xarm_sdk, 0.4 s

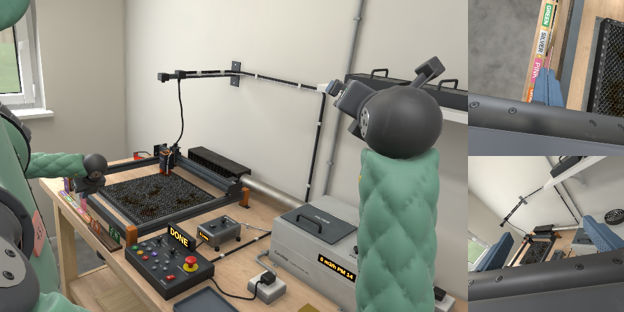R 670 -111 676, 59 80 -10, 72 -57 -40, 110. L 310 852 96, -14 55 -82, 97 25 0, 0. Base. Camera 170 -541 790, 47 81 -35, 87 -48 8
right.set_servo_cartesian([670.4, -110.8, 675.7, -103.9, -65.5, -23.4])
right.set_gripper_position(850)
left.set_servo_cartesian([309.8, 852.5, 95.8, 180.0, -34.9, 104.6])
left.set_gripper_position(0)
base.move(0.0, 0.0, 0.0)

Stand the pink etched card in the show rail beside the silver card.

right.set_servo_cartesian([670.3, -110.8, 675.8, -103.7, -65.5, -23.6])
left.set_servo_cartesian([310.2, 851.9, 81.4, 180.0, -34.8, 104.6])
